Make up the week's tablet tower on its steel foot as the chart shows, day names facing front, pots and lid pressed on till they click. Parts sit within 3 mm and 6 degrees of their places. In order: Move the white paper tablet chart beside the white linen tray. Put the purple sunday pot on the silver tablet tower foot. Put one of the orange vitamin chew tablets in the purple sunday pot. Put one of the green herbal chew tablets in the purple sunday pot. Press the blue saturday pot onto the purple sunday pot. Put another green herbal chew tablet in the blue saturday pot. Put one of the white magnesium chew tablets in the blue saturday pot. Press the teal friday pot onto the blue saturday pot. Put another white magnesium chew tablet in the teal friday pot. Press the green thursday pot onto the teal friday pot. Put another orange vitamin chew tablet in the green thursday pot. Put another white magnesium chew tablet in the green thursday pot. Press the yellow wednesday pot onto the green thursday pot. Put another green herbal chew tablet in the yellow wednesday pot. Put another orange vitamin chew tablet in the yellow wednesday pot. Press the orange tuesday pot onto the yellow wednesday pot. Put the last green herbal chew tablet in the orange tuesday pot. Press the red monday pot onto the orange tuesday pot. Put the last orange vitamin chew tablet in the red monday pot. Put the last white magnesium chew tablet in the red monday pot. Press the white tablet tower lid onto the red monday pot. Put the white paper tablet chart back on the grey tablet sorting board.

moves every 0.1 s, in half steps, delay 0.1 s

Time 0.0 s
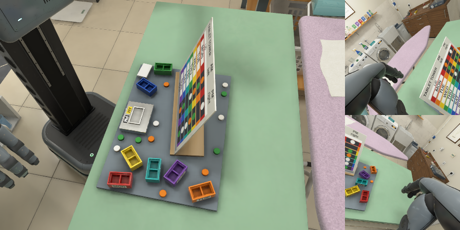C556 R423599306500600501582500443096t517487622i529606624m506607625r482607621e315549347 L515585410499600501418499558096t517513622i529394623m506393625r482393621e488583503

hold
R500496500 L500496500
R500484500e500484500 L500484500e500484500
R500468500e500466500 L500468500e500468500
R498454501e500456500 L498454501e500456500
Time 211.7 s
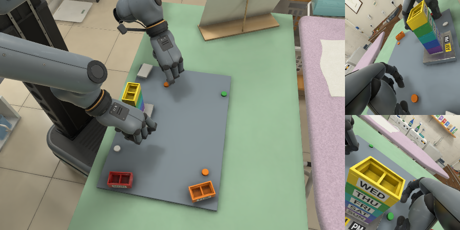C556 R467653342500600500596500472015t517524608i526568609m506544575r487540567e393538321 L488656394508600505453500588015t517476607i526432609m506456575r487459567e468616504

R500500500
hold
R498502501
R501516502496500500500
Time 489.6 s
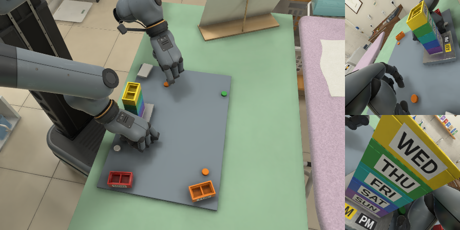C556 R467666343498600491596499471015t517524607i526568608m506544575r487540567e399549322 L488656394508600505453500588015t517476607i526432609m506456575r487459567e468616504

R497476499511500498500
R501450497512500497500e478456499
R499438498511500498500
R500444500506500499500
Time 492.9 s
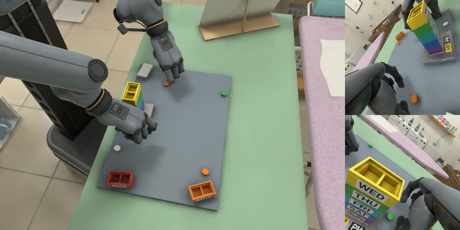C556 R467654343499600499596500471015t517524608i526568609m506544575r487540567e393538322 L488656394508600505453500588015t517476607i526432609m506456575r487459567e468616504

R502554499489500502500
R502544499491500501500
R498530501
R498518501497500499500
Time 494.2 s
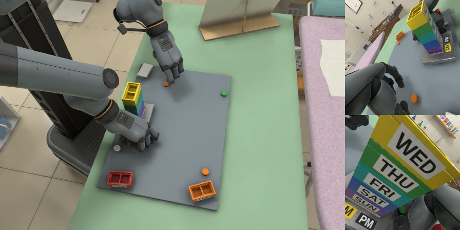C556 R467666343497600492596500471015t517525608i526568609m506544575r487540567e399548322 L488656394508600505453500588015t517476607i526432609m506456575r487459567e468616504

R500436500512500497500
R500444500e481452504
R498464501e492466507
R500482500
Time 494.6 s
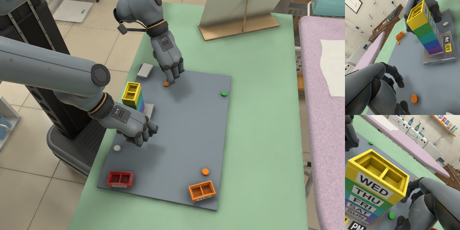C556 R467655342499600500596500471015t517524608i526569609m506544575r487540567e394539321 L488656394508600505453500588015t517476607i526432609m506456575r487459567e468616504

hold
hold
hold
R500518500496500500500
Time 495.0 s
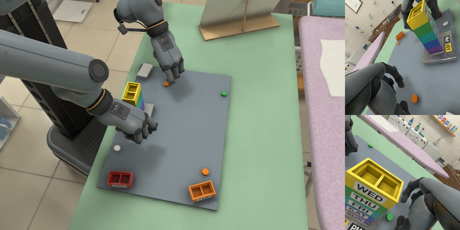C556 R467653342499600500596501471015t517524608i526569609m506544575r487540567e393537322 L488656394508600505453500588015t517476607i526432609m506456575r487459567e468616504

R499536503492500502500
R499550503490500503500
R500552500489500502500
R500544500
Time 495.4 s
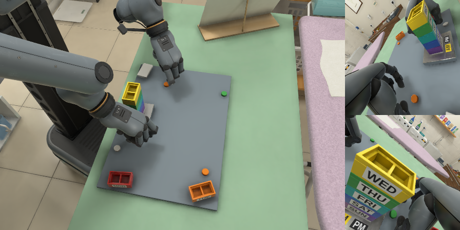C556 R467659342498600495596501471015t517524608i526569609m506544575r487540567e397542322 L488656394508600505453500588015t517476607i526432609m506456575r487459567e468616504

R500530500496500500500
R498518501
R499512503
R498510501
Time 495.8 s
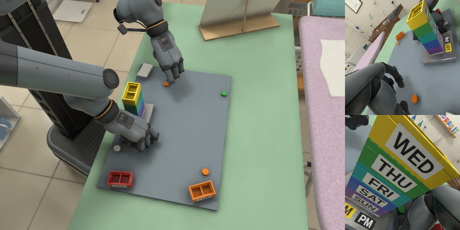C556 R467666342497600491596500471015t517524608i526568609m506544575r487540567e400548322 L488656394508600505453500588015t517476607i526432609m506456575r487459567e468616504

R498510501
Ri500500501
hold
R498506501
R497494499504500500500
R497476499510498497500
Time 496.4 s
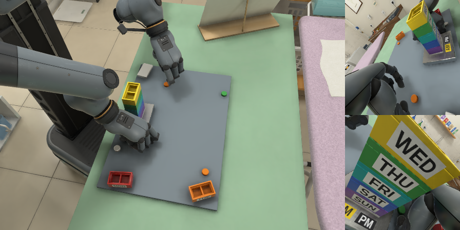C556 R467666342498600491596500471014t517525607i526568608m506544575r487540567e400548322 L488656394508600505453500588015t517476607i526432609m506456575r487459567e468616504

R499450498511498496500
R500436500511500498500
R498446501
R501464502
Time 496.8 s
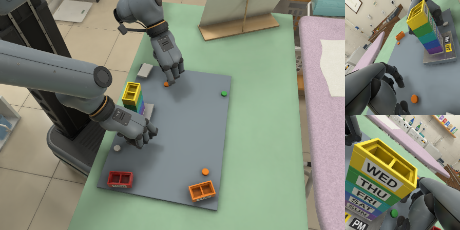C556 R467658342500600499596500471015t517524608i526568609m506544575r487540567e394541321 L488656394508600505453500588015t517476607i526432609m506456575r487459567e468616504

R502482499
hold
hold
R498500501
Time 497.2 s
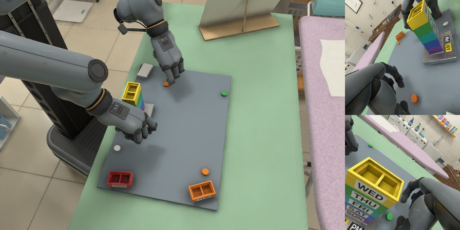C556 R467653342499600499596501471015t517524608i526568609m506544575r487540567e393537322 L489656394508600505453500588015t517476607i526432609m506456575r487459567e468616504

R499502503
R501516502497500499500
R501534502493500500500e522524501
R498548501489500502500e530534503
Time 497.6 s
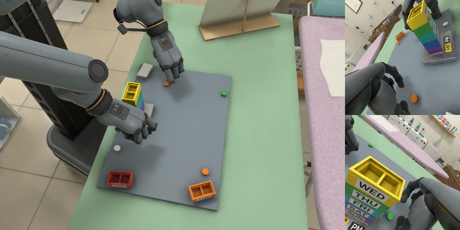C556 R467654343499600499596500471015t517524608i526568609m506544575r487540567e393538321 L488656394508600505453500588015t517476607i526432609m506456575r487459567e468616504

R499554503490500503500
R501544502492500502500
R500528500
R500518500497500499500
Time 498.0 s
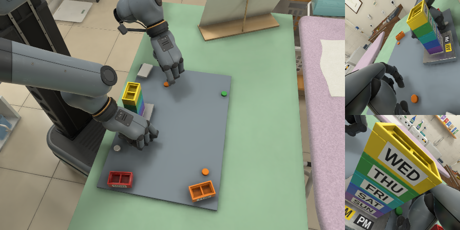C556 R467664343498600492596500472015t517524608i526568609m506544575r487540567e399546322 L488656394508600505453500588015t517476607i526432609m506456575r487459567e468616504

R500514500
R498510501
hold
hold
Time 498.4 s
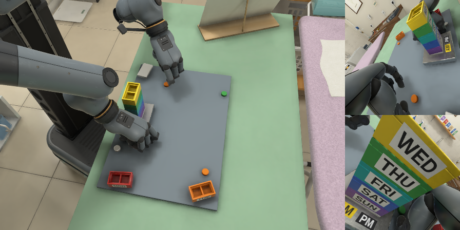C556 R467666343498600491596499471014t517525607i526568609m506544575r487540567e400548322 L488656395509600505453500588015t517476607i526432609m506456575r487459567e468616504

R498492501507500500500i500501501
R497476499511500498500
R501452497512500497500
R499438498511500498500
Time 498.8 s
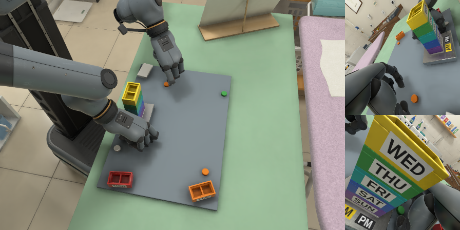C556 R467664343499600495596500471015t517524608i526568609m506544575r487540567e398546321 L489656394508600505453500588015t517476607i526432609m506456575r487459567e468616504

R500444500
R500462500
R500482500e490490499
hold
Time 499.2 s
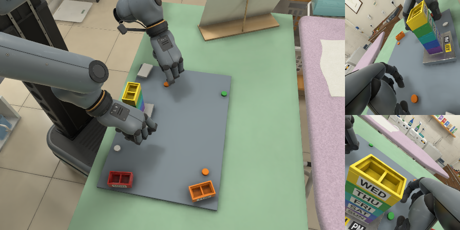C556 R467653343500600500596500471015t517524608i526568609m506544575r487540567e393537322 L488656394508600505453500588015t517476607i526432609m506456575r487459567e468616504

hold
hold
R501516502496500500500
R501534502492500502500
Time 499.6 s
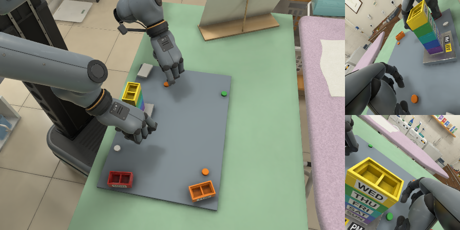C556 R467653342499600500596501471015t517524608i526568609m506544575r487540567e392537321 L488656394508600505453500588015t517476607i526432609m506456575r487459567e468616504

R500550500492500502500
R500554500491500501500
R500544500491500501500
R501528502
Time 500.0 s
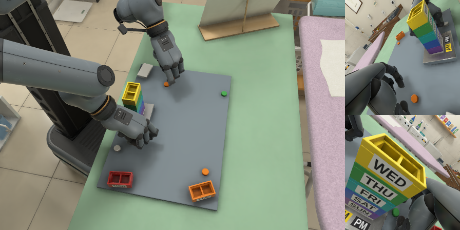C556 R467662342498600494596500471015t517524608i526568609m506544575r487540567e397545321 L488656394508600505453500588015t517476607i526432609m506456575r487459567e468616504

R498520501
R498514501498500501500
R498510501
hold
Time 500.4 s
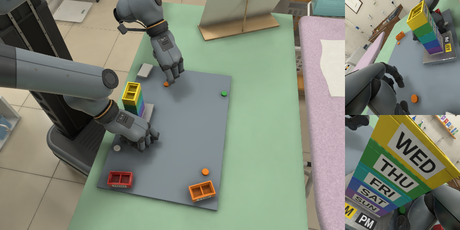C556 R467666343498600491596500471015t517525608i526568609m506544575r487540567e399549322 L488656394508600505453500588015t517476607i526432609m506456575r487459567e468616504

hold
R497494499506500499500
R497476499512500497500
R501452497512500497500
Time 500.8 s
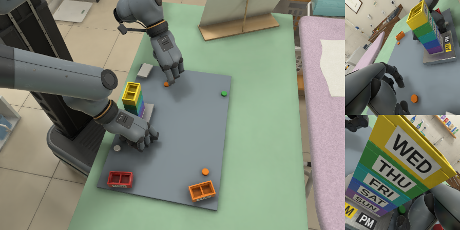C556 R467665343498600494596500471015t517525608i526568609m506544575r487540567e398548321 L488656394508600505453500588015t517476607i526432609m506456575r487459567e468616504

R499438498511500498500
R500444500
R500462500
R500482500
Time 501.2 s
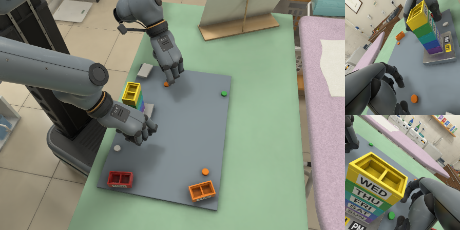C556 R467654343500600500596500471015t517524608i526569609m506544575r487540567e393540321 L488656394508600505453500588015t517476607i526432609m506456575r487459567e468616504

hold
hold
hold
R500516500496500500500e513508502
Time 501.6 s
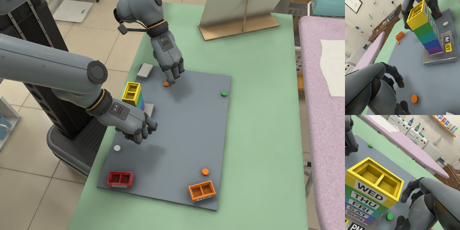C556 R467653342499600500596501471015t517524608i526569609m506544575r487540567e392538321 L488656394508600505453500588015t517476607i526432609m506456575r487459567e468616504

R500534500491500501500
R501550502489500502500
R501554502490500503500
R500544500492500502500
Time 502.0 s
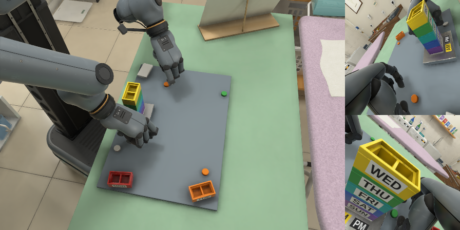C556 R467661342498600494596500471015t517524608i526569609m506544575r487540567e396543321 L488656394508600505453500588015t517476607i526432609m506456575r487459567e468616504

R499528503
R498518501497500499500
R497514499
R497510499
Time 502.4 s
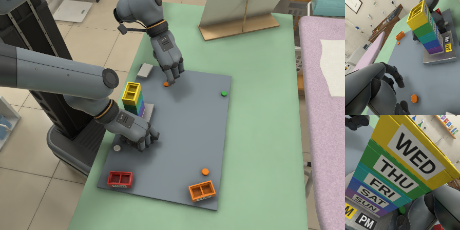C556 R467666343498600491596499471015t517525608i526568609m506544575r487540567e399548322 L488656394508600505453500588015t517476607i526432609m506456575r487459567e468616504

hold
hold
R499494498505500501500
R499476498511500498500i500500501
R501452497512500497500
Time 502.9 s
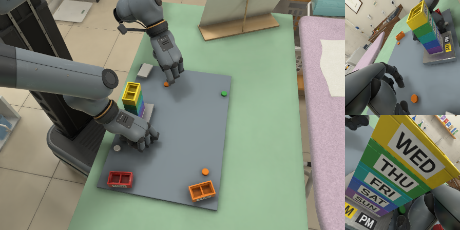C556 R467666343498600493596500471015t517525608i526568609m506544575r487540567e399548321 L488656394508600505453500588015t517476607i526432609m506456575r487459567e468616504

R497438499511500498500
R500444500506500499500
R500462500
R500482500
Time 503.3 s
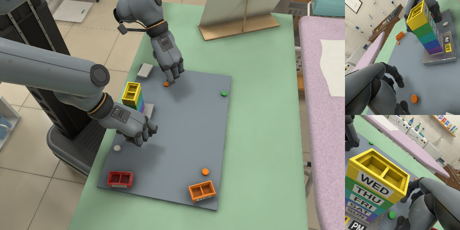C556 R467655342500600500596500471015t517524608i526568609m506544575r487540567e393540321 L488656394508600505453500588015t517476607i526432609m506456575r487459567e468616504

Re502490503
hold
hold
R501516502496500500500
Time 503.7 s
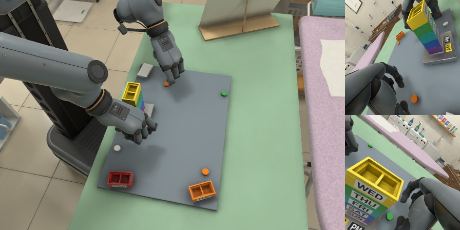C556 R467653342499600500596501471015t517524608i526568609m506544575r487540567e392537321 L488656394508600505453500588015t517476607i526432609m506456575r487459567e468616504

R501534502492500502500
R501550502490500503500
R501554502489500502500
R501544502491500501500
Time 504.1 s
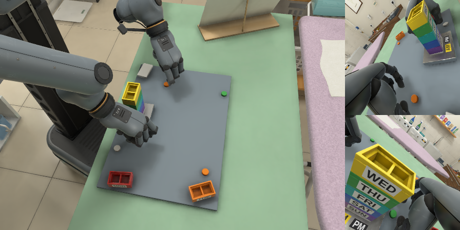C556 R467659343498600495596501471015t517524608i526568609m506544575r487540567e396542322 L488656394508600505453500588015t517476607i526432609m506456575r487459567e468616504

R500528500
R500518500
R498514501
hold
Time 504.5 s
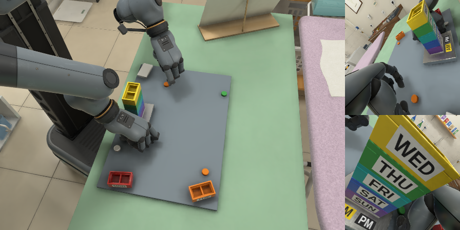C556 R467666343498600491596500471015t517524608i526568609m506544575r487540567e399548322 L488656394508600505453500588015t517476607i526432609m506456575r487459567e468616504

hold
hold
R497494499504500500500
R497476499509500499500
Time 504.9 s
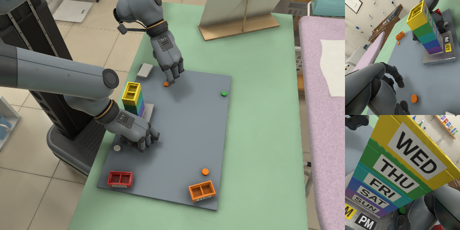C556 R467666343498600492596500471014t517525607i526568609m506544575r487540567e399549322 L488656394508600505453500588015t517476607i526432609m506456575r487459567e468616504

R501452497511500498500
R500438500511500498500
R500444500e481452504
R498462501e492464507
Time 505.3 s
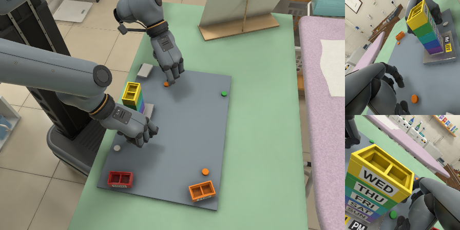C556 R467656342499600499596500471015t517524608i526568609m506544575r487540567e394542321 L488656394508600505453500588015t517476607i526432609m506456575r487459567e468616504

R500482500
hold
hold
hold
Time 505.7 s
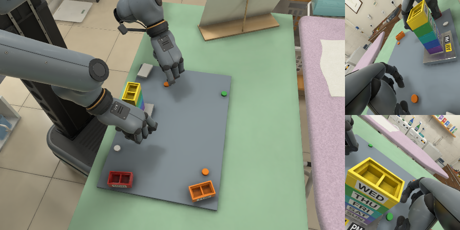C556 R467653342499600499596501471015t517524608i526568609m506544575r487540567e393537322 L489656394508600505453500588015t517476607i526432609m506456575r487459567e468616504

R501516502497500499500
R501534502494500501500
R498548501490500503500
R501554502492500502500
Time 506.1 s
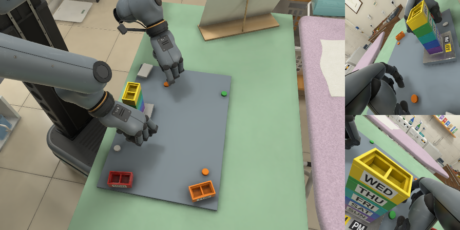C556 R467658343498600496596501471015t517524608i526568609m506544575r487540567e395540322 L488656394508600505453500588015t517476607i526432609m506456575r487459567e468616504

R501544502494500501500
R498530501496500500500
R498518501497500499500
R500512500
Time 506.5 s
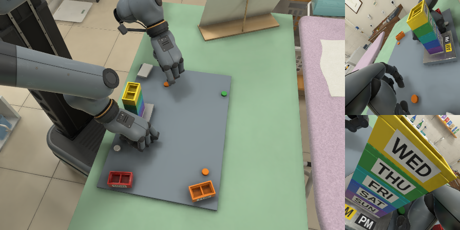C556 R467666343497600492596500471015t517524608i526568609m506544575r487540567e399547322 L488656394508600505453500588015t517476607i526432609m506456575r487459567e468616504

R497510499
Ri500501500
hold
hold
R499492498504500500500i500500501
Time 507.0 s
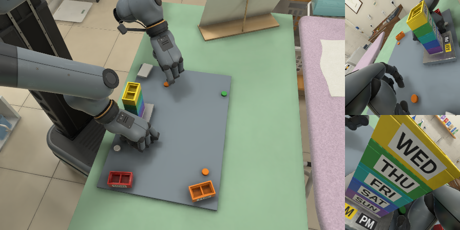C556 R467667343498600492596500471014t517525607i526568608m506544575r487540567e400548322 L488656394508600505453500588015t517476607i526432609m506456575r487459567e468616504

R499474498509500499500
R501450497510500497500
R498438501510498497500
R498446501
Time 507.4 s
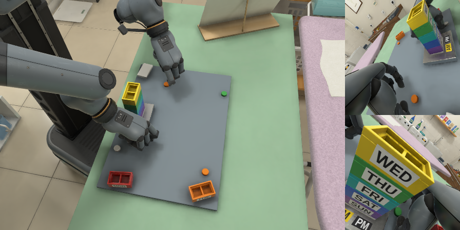C556 R467661342499600497596500471015t517524608i526568609m506544575r487540567e396544321 L489656394508600505453500588015t517476607i526432609m506456575r487459567e468616504

R500462500503500501500e492466507
R502482499e499480505
Re502492503
hold
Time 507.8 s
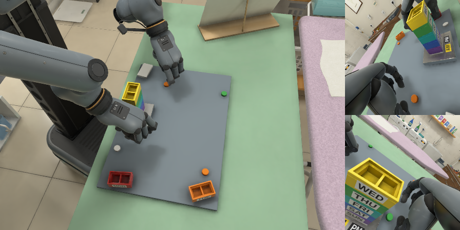C556 R467653343499600500596500471015t517524608i526568609m506544575r487540567e393537322 L488656394508600505453500588015t517476607i526432609m506456575r487459567e468616504

hold
R498516501496500500500
R501534502491500501500
R501548502489500502500
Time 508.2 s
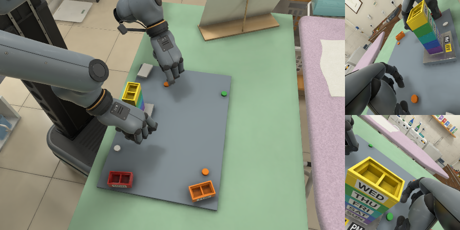C556 R467654343499600499596500471015t517524608i526568609m506544575r487540567e394538322 L488656394508600505453500588015t517476607i526432609m506456575r487459567e468616504

R500554500490500503500
R500544500494500501500
R498528501496500500500
R498518501
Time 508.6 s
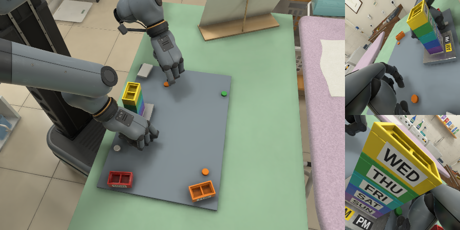C556 R467664343497600492596500471015t517524608i526568609m506544575r487540567e399546322 L489656394508600505453500588015t517476607i526432609m506456575r487459567e468616504

R500514500
hold
R498508501
hold
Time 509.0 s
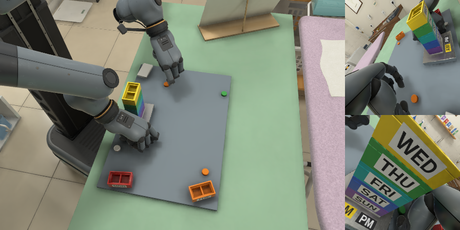C556 R467666343498600491596499471014t517525607i526568608m506544575r487540567e400548322 L488656394508600505453500588015t517476607i526432609m506456575r487459567e468616504

Ri500501501
R498504501
R498492501504500500500
R499474498511500498500
R499452498512500497500
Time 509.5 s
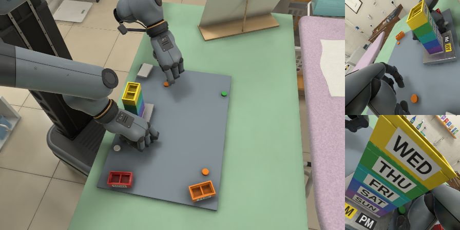C556 R467665343498600493596500471015t517525608i526568609m506544575r487540567e399548322 L488656394508600505453500588015t517476607i526432609m506456575r487459567e468616504

R499438498510500497500
R500446500506500499500
R500462500e492466507
R500482500e499480505
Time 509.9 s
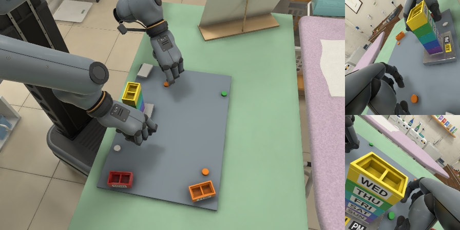C556 R467654343500600500596500471015t517524608i526568609m506544575r487540567e393539321 L488656394508600505453500588015t517476607i526432609m506456575r487459567e468616504

Re502492503
R500500500
hold
R500502500
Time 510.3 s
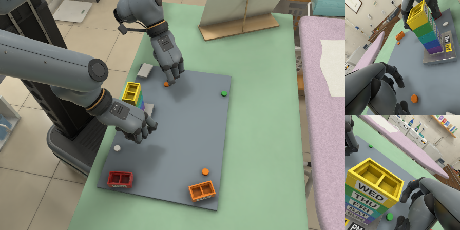C556 R467653343499600500596500471015t517524608i526568609m506544575r487540567e393536322 L488656394508600505453500588015t517476607i526432609m506456575r487459567e468616504

R501516502496500500500
R501534502492500502500
R501548502490500503500
R500554500489500502500
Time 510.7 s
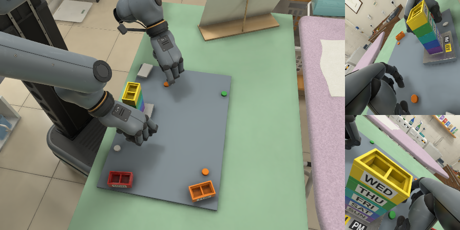C556 R467657343498600496596501472015t517524608i526568609m506544575r487540567e395539322 L488656394508600505453500588015t517476607i526432609m506456575r487459567e468616504

R500544500
R500530500496500500500
R500518500
R498514501
